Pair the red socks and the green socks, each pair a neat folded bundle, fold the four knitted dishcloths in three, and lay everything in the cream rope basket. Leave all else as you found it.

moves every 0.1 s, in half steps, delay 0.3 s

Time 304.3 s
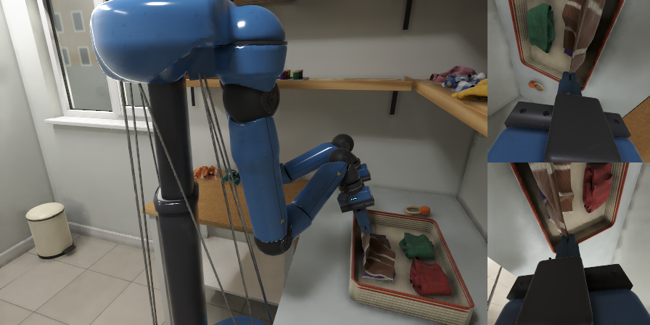C521 R593632439535589473585457469003e516613408 L611632491542590491415543531002e514612502

R521520490504500504500 L522520494500500506500
R524522489503500503500 L524520492502500504500
R524522489503498503500 L525520491502500504500
R524520489504498504500 L525518491502500504500
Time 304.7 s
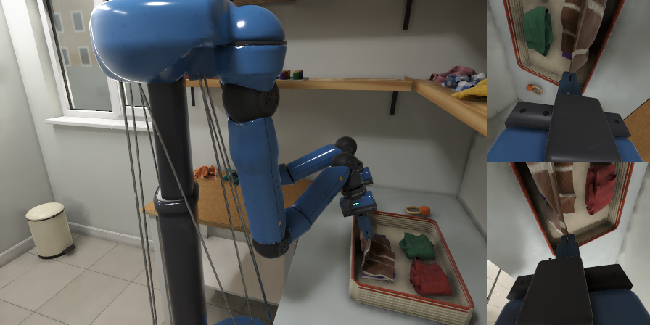C521 R594636437534591477586460469003e516613406 L613636489539592491414540531002e516611502

R525518488506500506500 L527518492502500507500
R527518489506500506500 L527518492502500507500
R527520489506498506500 L528518491502500507500
R528520488504498507500 L530518492502500507500
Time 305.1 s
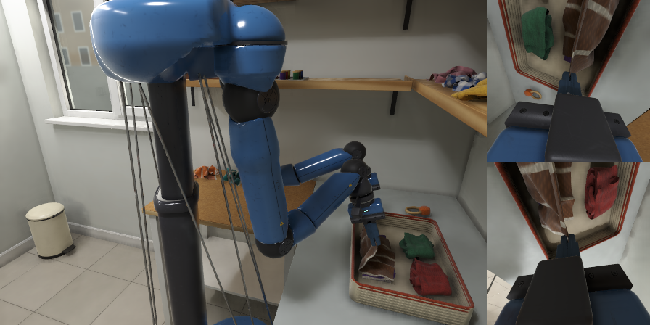C521 R599640435531593480588464468003e518613406 L618640487535593491412536532002e521610501

R528518488504500507500 L528518491502500507500
R525516488506500506500 L527516492502500507500
R525516488506500506500 L527514492502500507500
R524516489504500507500 L527514492502500507500
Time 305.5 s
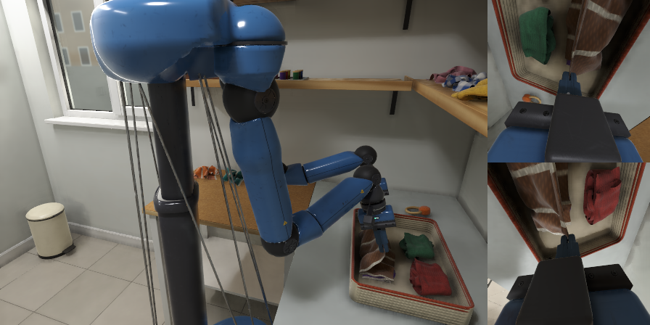C521 R605645433527595484589469468003e522612406 L624645485530595491410531532002e529607500

R524514489504500507500 L527514492504500507500
R525514488506500506500 L525514494504500507500
R522514491506498506500 L522512494502500507500
R513506493 L514506497
